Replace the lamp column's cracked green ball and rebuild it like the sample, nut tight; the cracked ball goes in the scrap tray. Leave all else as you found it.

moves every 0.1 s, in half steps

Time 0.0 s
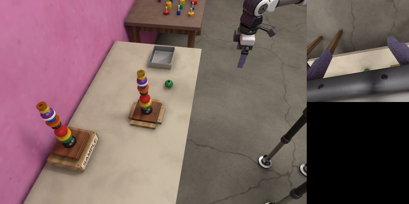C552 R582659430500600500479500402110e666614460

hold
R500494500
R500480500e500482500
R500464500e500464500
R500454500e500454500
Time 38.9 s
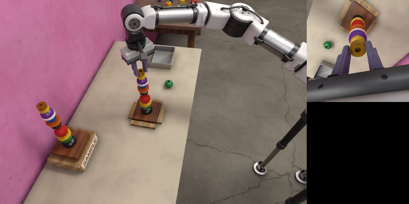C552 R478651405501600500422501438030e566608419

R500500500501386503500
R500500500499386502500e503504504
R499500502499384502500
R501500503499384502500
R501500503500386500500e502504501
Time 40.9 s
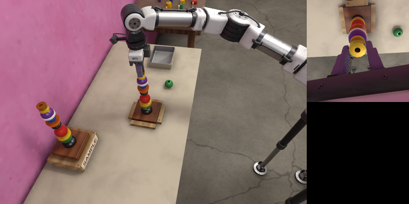C552 R478650405501600500505499600039e564613420

hold
R499500497
hold
hold
hold
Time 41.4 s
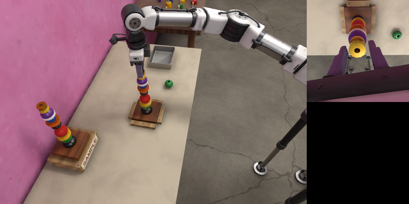C552 R478650405500600500503500600041e564613420

R500500500500546500500
R500500500500590500500e502494501
R500500500500612500500
R500498500498614499500
R500500500498614499500e498498499
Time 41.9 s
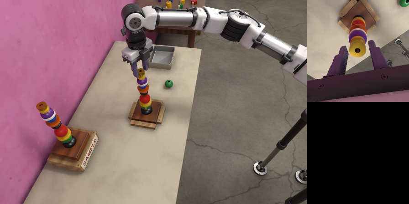C552 R478650405500600500575500567041e565613420

R500502500498614499500
R500500500500614500500e502492501
R500500500498614499500
R500500500499614497500e502490496
R500502500499614497500
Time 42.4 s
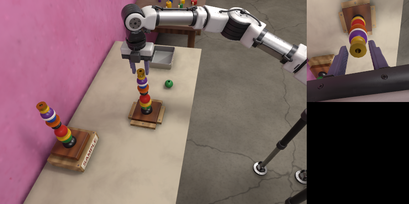C552 R478651405500600500596500472041e565611420

R500500500501614498500e504490497
R500498500500614500500
R500498500498614499500
R500500500498614499500e503492499
R500502500498614499500
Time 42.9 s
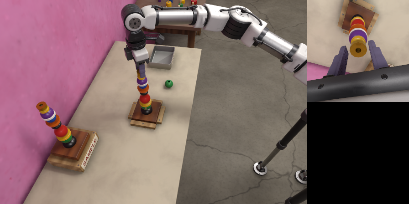C552 R478650405500600500526500403041e565610420

R500500500500614500500
R500500500500614500500e504490500
R500500500498606499500
R502498501498568499500
R500500500
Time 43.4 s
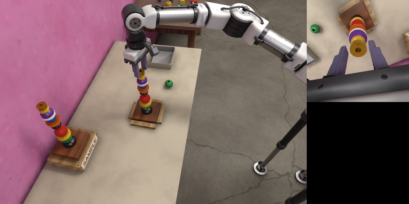C552 R478650405500600500448500415041e566608420

R500500500500504500500
R500500500500500500460
R500500500
hold
hold
